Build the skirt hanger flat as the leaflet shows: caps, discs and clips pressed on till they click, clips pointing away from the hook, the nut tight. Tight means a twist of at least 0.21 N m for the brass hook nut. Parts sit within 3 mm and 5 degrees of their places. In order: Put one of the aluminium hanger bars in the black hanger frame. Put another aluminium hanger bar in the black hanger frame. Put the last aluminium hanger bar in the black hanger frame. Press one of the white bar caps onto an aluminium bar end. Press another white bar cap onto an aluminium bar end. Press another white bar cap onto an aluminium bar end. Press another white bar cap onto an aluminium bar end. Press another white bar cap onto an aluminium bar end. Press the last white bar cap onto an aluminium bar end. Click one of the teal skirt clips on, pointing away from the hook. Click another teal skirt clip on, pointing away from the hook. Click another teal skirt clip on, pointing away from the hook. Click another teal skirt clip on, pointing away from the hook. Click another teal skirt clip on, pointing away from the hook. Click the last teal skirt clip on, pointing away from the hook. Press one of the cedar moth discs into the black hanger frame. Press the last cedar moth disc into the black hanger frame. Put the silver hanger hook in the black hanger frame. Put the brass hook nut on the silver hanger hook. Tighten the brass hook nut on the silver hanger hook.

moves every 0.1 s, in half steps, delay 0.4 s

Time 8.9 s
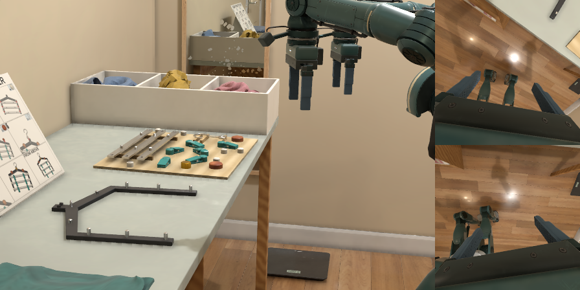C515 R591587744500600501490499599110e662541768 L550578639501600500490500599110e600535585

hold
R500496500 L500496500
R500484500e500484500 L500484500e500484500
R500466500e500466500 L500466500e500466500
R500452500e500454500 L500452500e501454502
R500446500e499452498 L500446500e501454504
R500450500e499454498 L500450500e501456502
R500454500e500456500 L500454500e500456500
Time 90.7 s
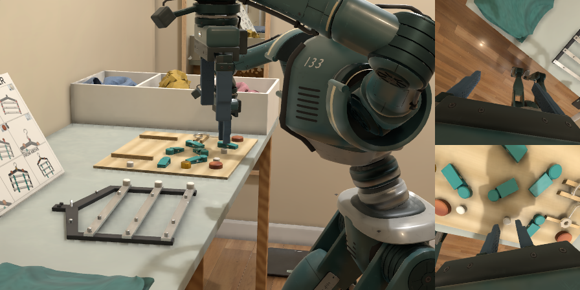C515 R513631767500600501473499596034e579549745 L503558520501600500480500598110e566530490

R500506500
hold
R500500500500500500476
hold
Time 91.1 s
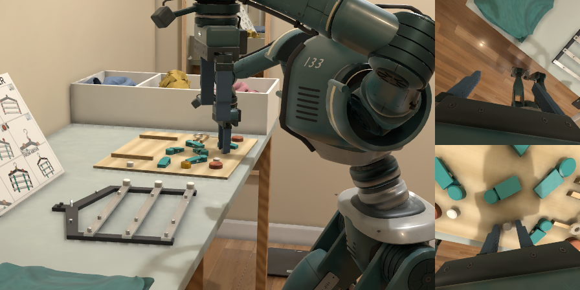C515 R514638767500600501473499596034e577550746 L503558520501600500480500598110e566530490

hold
hold
R500498500
R500490500
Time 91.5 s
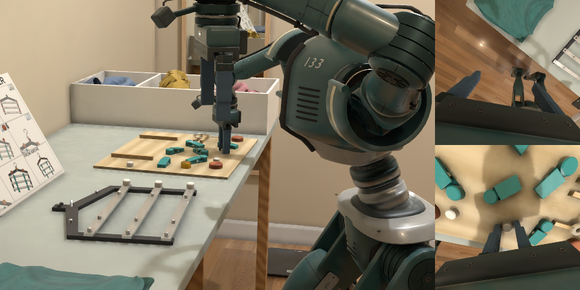C515 R514638767500600501473499596028e576550746 L503558520501600500480500598110e566530490

R500478500
R501462497
R499454492
R495464476
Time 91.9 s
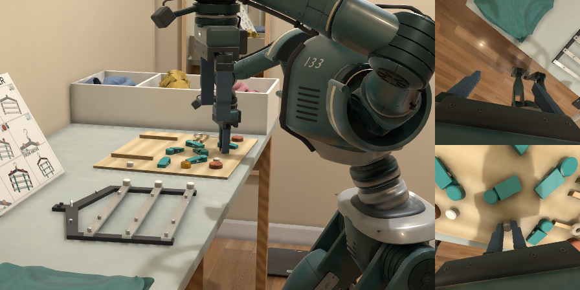C515 R514638767500600501473499596018e576550746 L503558520501600500480500598110e566530490

R491480459e506500498
R487492437499500498500
R480496420
R478498402
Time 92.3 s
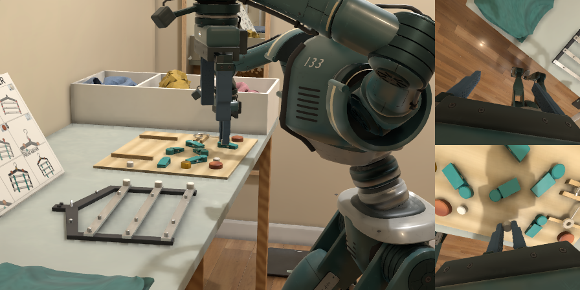C515 R513630766500600501473499596018e579548745 L503558520501600500480500598110e566530490

R476500391500500500500
R475500388e466512511
R474498386
R476498385
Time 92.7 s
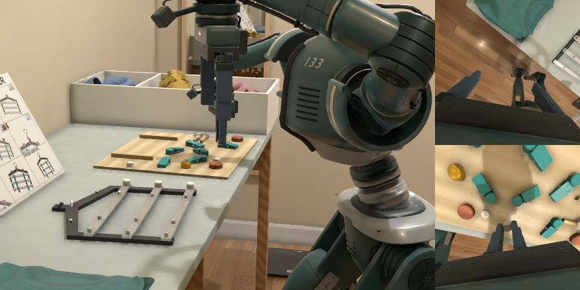C515 R510628752501600501473499596018e579547745 L503558520501600500480500598110e566530490

R478498384
R477500387
R477498387
R477498387
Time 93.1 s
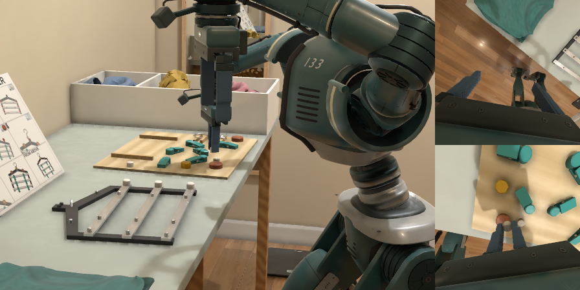C515 R504628728501600501473499596018e572549747 L503558520501600500480500598110e566530490

R477498387
R478500386
R478500386
R478498386
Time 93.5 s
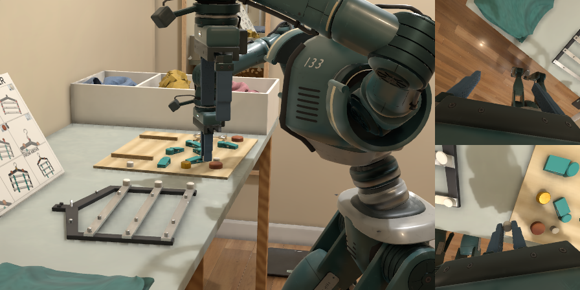C515 R499628704501600501473499596018e556553749 L503558520501600500480500598110e566530490

R477498387e373544441
R478498386e375536423
R478498386
R480500386
